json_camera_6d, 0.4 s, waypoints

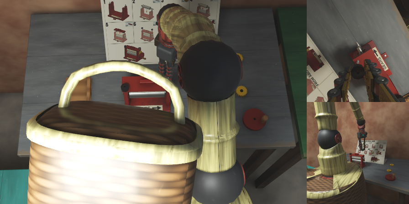R 51 -113 1345, 0 39 92, -47 81 -35, 25. Base. Camera 1414, 0 -39 -92
{"arm": {"position": [0.051, -0.113, 1.345], "rotation": [0.885, 0.428, -0.183, -0.465, 0.814, -0.347], "gripper": 0.025}, "base": [0.000, 0.000, 0.000]}

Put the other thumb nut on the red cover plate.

{"arm": {"position": [0.053, -0.102, 1.371], "rotation": [0.885, 0.426, -0.187, -0.465, 0.819, -0.336], "gripper": 0.016}, "base": [0.000, 0.000, 0.000]}
